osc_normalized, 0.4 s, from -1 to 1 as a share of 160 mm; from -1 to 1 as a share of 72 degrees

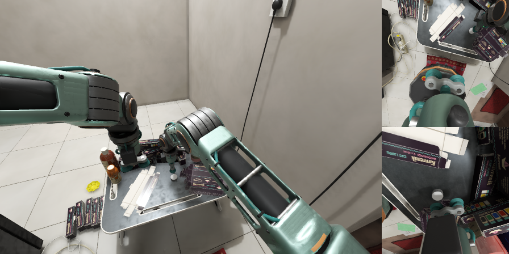R 646 -90 337, 0 0 -100, 100 -8 0, 0. L 457 38 617, 0 0 -100, 0 -100 0, 40. Camera 133 -27 974, 76 -24 -60, -31 -95 0

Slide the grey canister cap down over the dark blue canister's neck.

[-0.012, -0.005, -0.198, 0.000, 0.000, 0.000, 1.00, 0.000, 0.000, 0.000, 0.000, 0.000, 0.000, -1.00]
